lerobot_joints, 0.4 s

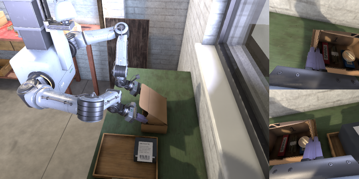R joints 103 23 -126 117 -54 -61 -5, 562 -112 104, 86 1 -51, 2 -100 1, 2. L joints 101 22 -124 116 -59 -62 -1, 561 109 102, 86 1 -51, 0 -100 -1, 2. Torso joints 558. Base. Camera 586 -842 1000, -9 74 -67, 99 11 0
{"right_j1.pos": 103.2, "right_j2.pos": 23.0, "right_j3.pos": -126.4, "right_j4.pos": 116.6, "right_j5.pos": -53.6, "right_j6.pos": -61.4, "right_j7.pos": -4.5, "right_grip.pos": 2, "left_j1.pos": 101.1, "left_j2.pos": 22.1, "left_j3.pos": -123.8, "left_j4.pos": 115.5, "left_j5.pos": -59.0, "left_j6.pos": -61.9, "left_j7.pos": -0.9, "left_grip.pos": 2, "t1.pos": 557.6, "forward.pos": 0.0, "left.pos": 0.0, "turn_left.pos": 0.0}

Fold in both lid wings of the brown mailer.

{"right_j1.pos": 102.4, "right_j2.pos": 22.7, "right_j3.pos": -126.7, "right_j4.pos": 116.5, "right_j5.pos": -53.7, "right_j6.pos": -63.0, "right_j7.pos": -4.0, "right_grip.pos": 0, "left_j1.pos": 100.6, "left_j2.pos": 22.0, "left_j3.pos": -124.0, "left_j4.pos": 115.6, "left_j5.pos": -58.9, "left_j6.pos": -63.2, "left_j7.pos": -0.8, "left_grip.pos": 21, "t1.pos": 557.7, "forward.pos": -0.1, "left.pos": 0.0, "turn_left.pos": 0.0}
